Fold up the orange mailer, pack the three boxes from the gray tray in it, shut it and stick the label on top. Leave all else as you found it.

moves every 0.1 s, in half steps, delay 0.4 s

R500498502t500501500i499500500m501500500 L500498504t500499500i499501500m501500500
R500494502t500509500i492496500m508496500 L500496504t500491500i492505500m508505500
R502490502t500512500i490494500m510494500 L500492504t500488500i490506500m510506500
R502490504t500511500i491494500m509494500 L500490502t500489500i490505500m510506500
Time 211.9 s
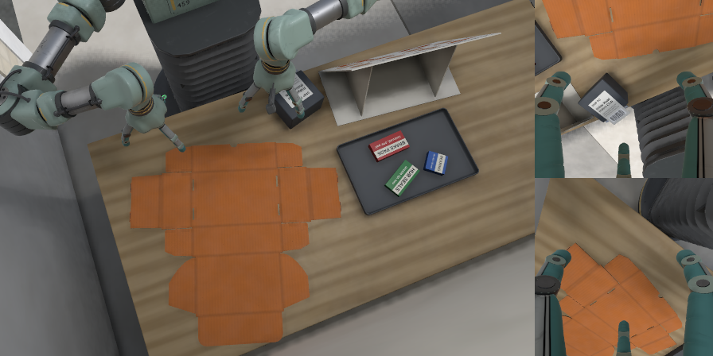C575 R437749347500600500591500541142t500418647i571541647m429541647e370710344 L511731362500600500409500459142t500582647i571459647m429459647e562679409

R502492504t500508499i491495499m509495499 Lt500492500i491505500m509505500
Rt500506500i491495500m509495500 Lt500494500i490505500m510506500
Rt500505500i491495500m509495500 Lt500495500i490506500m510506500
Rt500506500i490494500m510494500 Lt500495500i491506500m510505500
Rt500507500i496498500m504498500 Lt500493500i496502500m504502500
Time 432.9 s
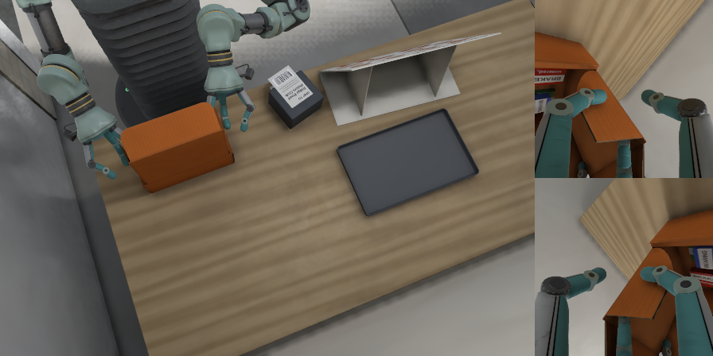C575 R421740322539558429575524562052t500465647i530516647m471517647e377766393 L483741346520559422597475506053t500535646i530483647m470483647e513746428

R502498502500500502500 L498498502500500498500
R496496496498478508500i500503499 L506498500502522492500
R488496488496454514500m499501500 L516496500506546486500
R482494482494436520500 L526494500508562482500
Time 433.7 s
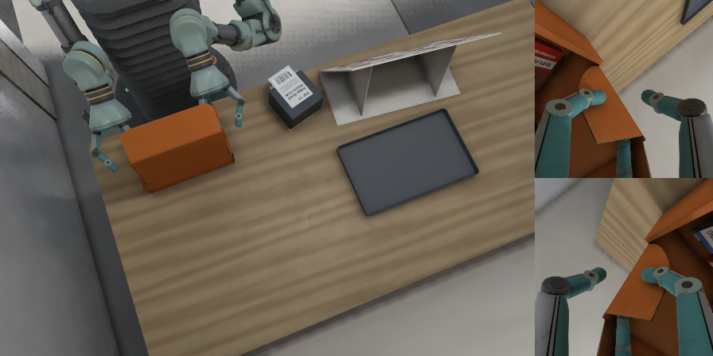C575 R423741322533559426583521552054t500465647i529519646m469517647e379766393 L482741346527558423596479519054t500535646i530481647m470483647e512746428

R486476484488440506500e424466457 L520476496496562486500i500501500
R482470484500446496500i500499500e432458453 L524470500498554504500
R476466482516454486500i500499500e434450447 L528464502502548522500i500501499
R472460482528458478500e440442445 L532458506506542536500
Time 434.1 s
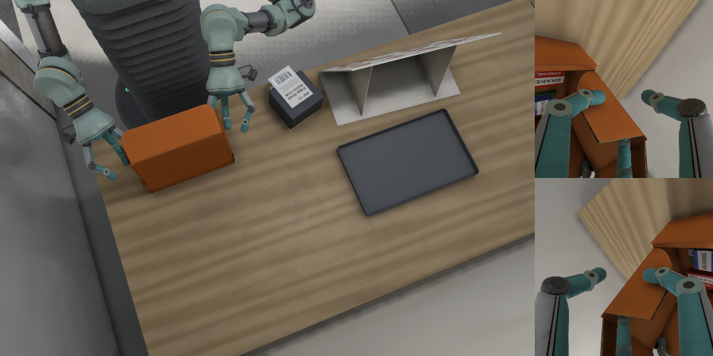C575 R421739319553559439554532578055t500465647i530519647m470517647e361762384 L485740345504559420593468481054t500535646i530481647m470483647e530735437

R472460484532462476500 L532458506506538540500
R478468490524474482500 L524466504504526530500
hold
hold
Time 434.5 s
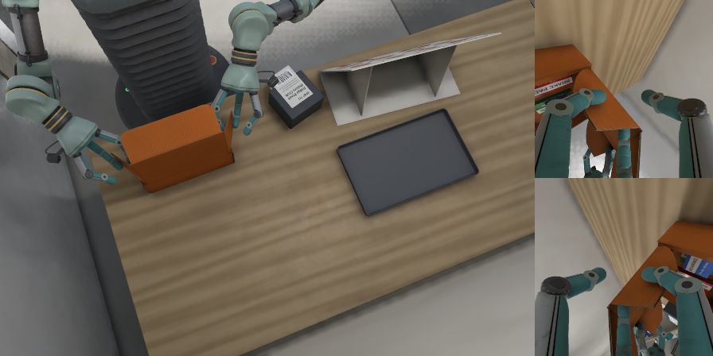C575 R418735317570558458530529591054t500465647i531518647m470517647e350754376 L489736345478559422584470454054t500535646i530482647m470483647e540726445

hold
hold
hold
hold
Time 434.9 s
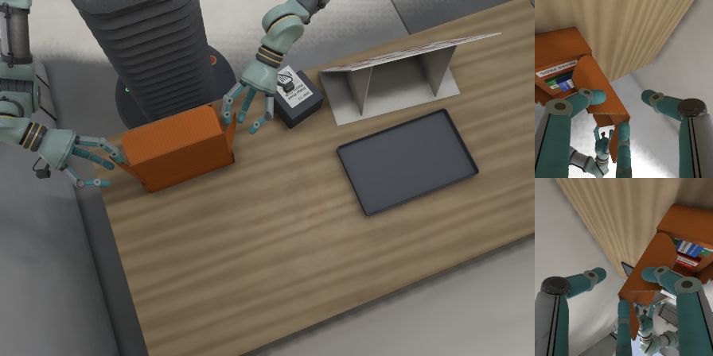C575 R416731315580556476519515597054t500465647i531518647m470517647e345749372 L492731345459556428580484442054t500535646i530482646m470483647e543722449

hold
hold
R498498504
hold
L498496502
R498496502
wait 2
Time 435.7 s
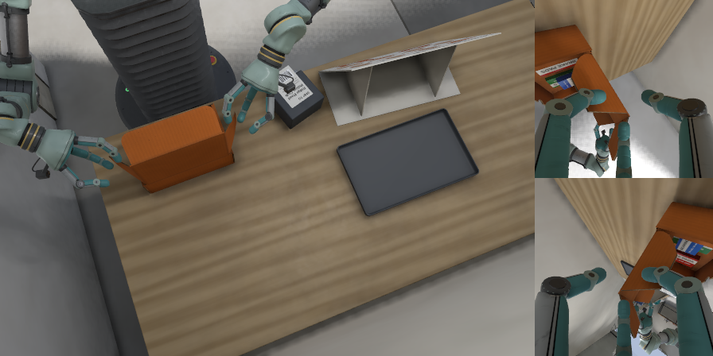C575 R415731316580555476518515597054t500465647i531518647m470517647e345749372 L492731345458555428580485442054t500535646i530482646m470483647e543722449

R506498488530510502500t500494500i505502500m495503500 L504498490524490518500t500506500i505497500m495497500
R512500476562520507500 L510500476550480536500
R516500462586528509500i504502500e499412428 L514500462570470551500i504498500
R516504460590530511500e509410430 L512502458574470553500
R520510474570524515500e520430446 L498508466560476539500
R526518494544514516500 L482516478544488518500
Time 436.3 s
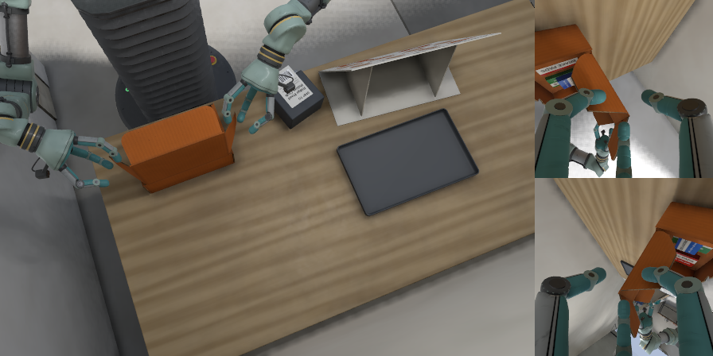C575 R416731315579558479521508598059t500462647i532519647m468519647e344745369 L492731345457558430582492443059t500538646i532481646m468482647e543720445

R530522510524504518500 L470522486530496504500
R534524516514498518500 L466526490524502496500
R532522522508494516500 L462522494516504492500
R530520528500492514500 L460520500510508490500
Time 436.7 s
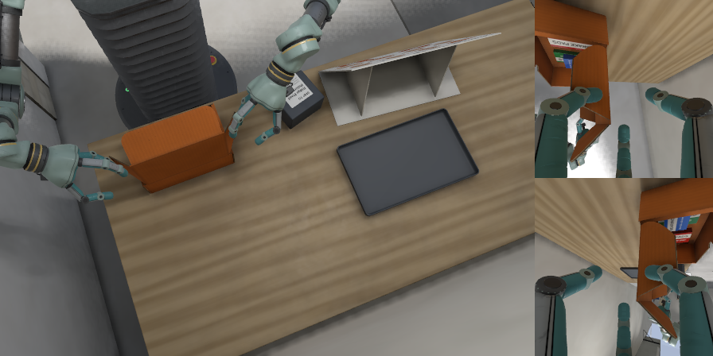C575 R419733309573569497535467587065t500459647i535520647m465520647e346733359 L493733338450569447586533461065t500541646i535480646m465480647e540712434

R528516534496490512500 L458516506504510488500
R524514538494488508500i500503500 L458514512502512490500
R512512542496490504500 L464514526498512494500i500497501
R500514548498490498500i500505500 L470514538496510500500i500496501
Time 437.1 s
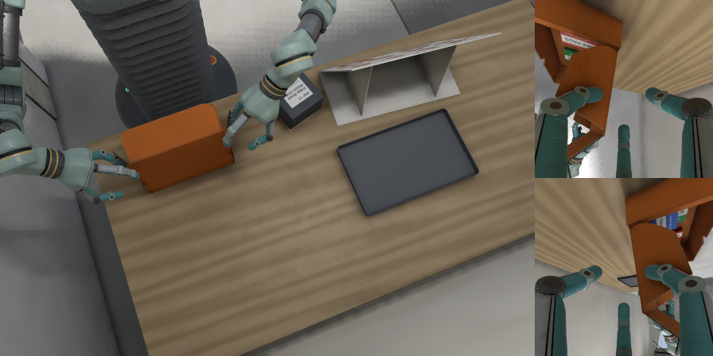C575 R425738312565576504538464585065t500459647i535518647m465520647e349731357 L487738337451576458586536465064t500541646i535481646m465480647e537710427

R488512550500492494500 L474514548496508504500i500495501
R482514552500492492500i500505500e476534526 L478514552496506506500i500494501
R480516550496492492500i500504500e478538530 L482516550492508504500
R480524548492490492500e480544536 L484524548490510500500i499496500
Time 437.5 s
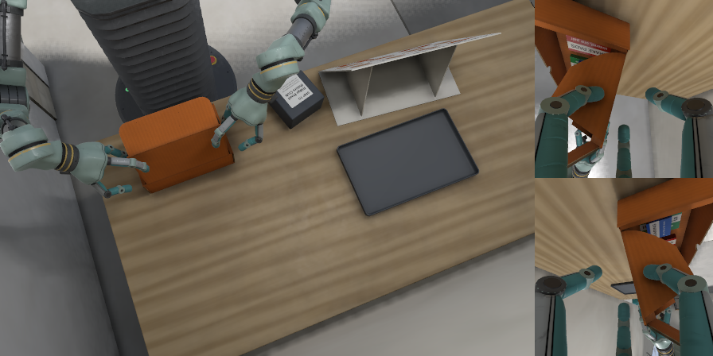C575 R427740317562579505535467588064t500459647i535517646m465520647e349732358 L482740339452579461586532460064t500541646i535483646m465480647e536711426

R482528544488488492500e482544538 L486528546486512498500
R482530542488488492500i499502501e484544540 L486530544486514498500
R484534538488488492500e488544540 L488534540486514498500i500499500
R484536534488488494500i499501501m502501500e490544542 L488536536486512498500m502499499
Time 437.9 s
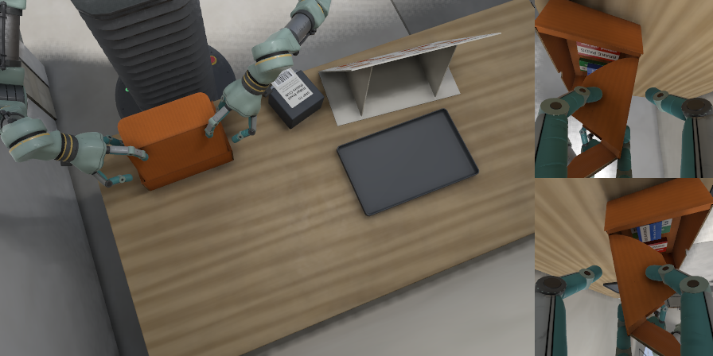C575 R424743325564576507529467590066t500459647i536521646m464520647e344738363 L479743347449576461583533455066t500541646i535479647m464480647e538716433

R484540532490488494500e494544542 L490540534488512498500m503499499
R484536528490488494500i499500500m503500500 L492538532488510498500i499500500
R488526520 L494526522
R494514512i499500500 L498514514i499500500m504500500
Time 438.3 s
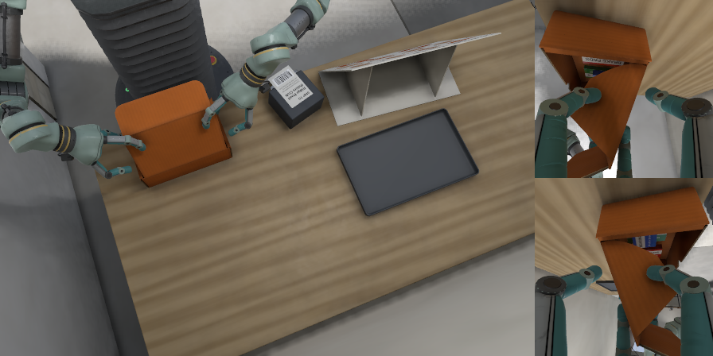C575 R422748332567574507522472593067t500459647i535522647m463520647e341745370 L476748353447574459580528447067t500541646i535478647m463480647e540721439

Ri499500500m504500499 L498504506498502500500i499500500
Li499500500
Li499500500
Ri498500499 Lm505501500
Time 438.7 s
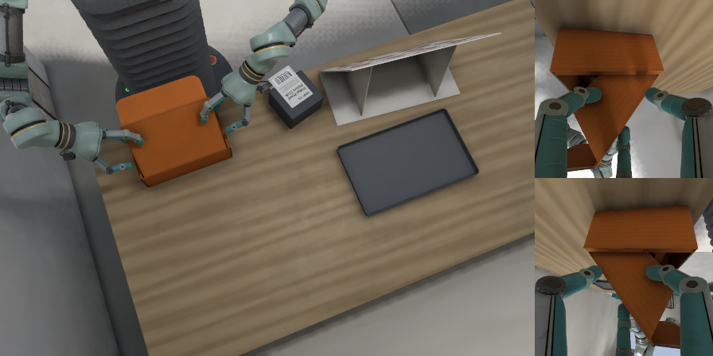C575 R419754335569572507515476596067t500459647i536521647m463521647e340750375 L475754357445572457577524441067t500541646i535479647m463479646e540726444

Rm504499500 L512478512506488500500t500509500i507495500m496496500
L536442530516468498500t500515500i514491500m489492500
Ri498500500 L544400548526450498500i514491499m487491499
L532368558532440498500i507496500m491496500
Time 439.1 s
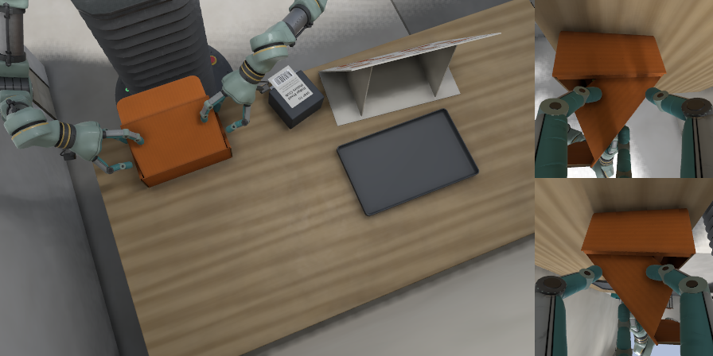C575 R419754336569572507515476596066t500459647i536521647m464521646e340751375 L475754358445572457577524441067t500541646i536479647m464479647e540726444

L496374556532436498500i502500500
Ri498500500m504499499 L456404544528434496500i499501500m499501500
L422438533526434496500e475396404
L404456523522432496500e457376384
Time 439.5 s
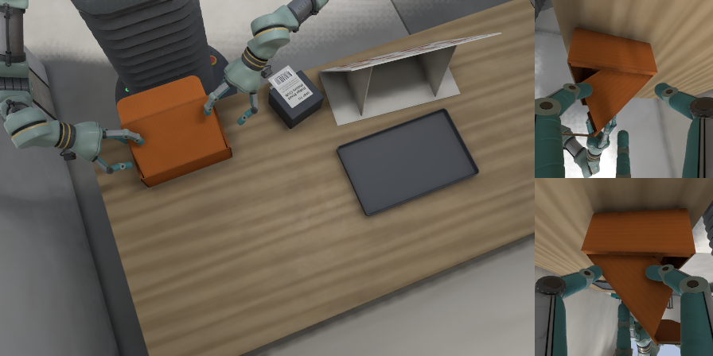C575 R419754336569572507515476596066t500459647i535520646m464520647e339751375 L481742364455577455588529462095t500555646i549471647m453471646e546714446

Re504498498 L400466519522428496500e433358369
Rm504500500 L396480507522424494500
L392496495524422494500
L388508483524420494500
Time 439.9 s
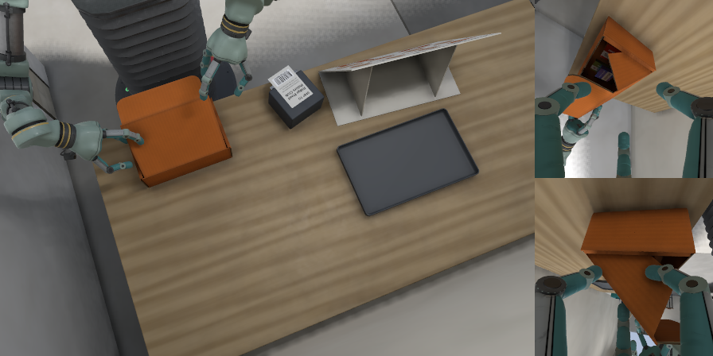C575 R419754336569572507515476596065t500459647i535520647m465520646e340750375 L472730369473585454595531501095t500555646i548472647m452472646e544696434

L388516477524420494500
Rm505501500 L398528479520428494500
L414540483516438496500
Rm505500499 L444544492510460498500
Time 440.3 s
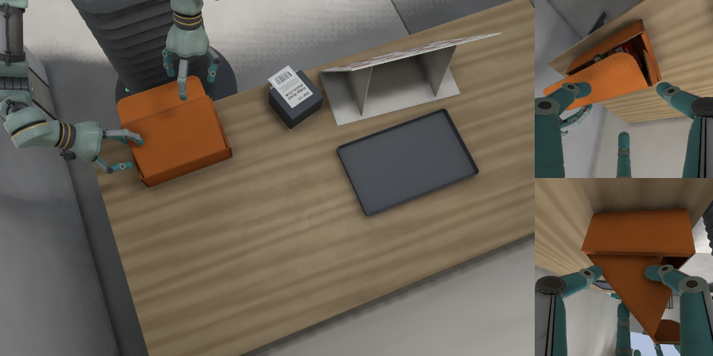C575 R419754336569572507515476596065t500459647i535520647m464520647e339750375 L453729368497592460584524549095t500555646i548472647m452472646e526674410

L472540498506478500500
Ri499500500 L492526502
hold
Rm505500499
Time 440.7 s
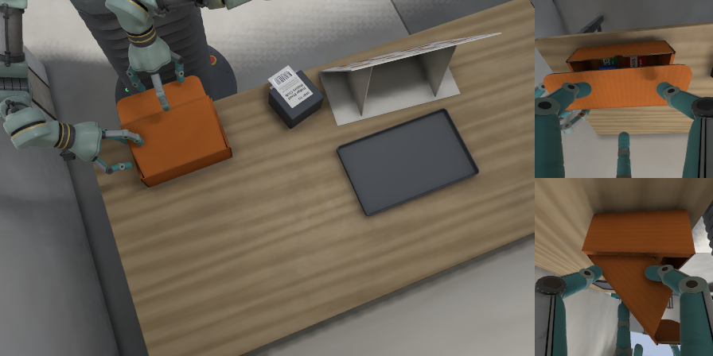C575 R419754335569572507515476596066t500459647i535520647m464520647e340750375 L440734366511595469566516574095t500555646i548472647m452472646e502664396

hold
hold
R484480464514512504500
R475468422528524510500
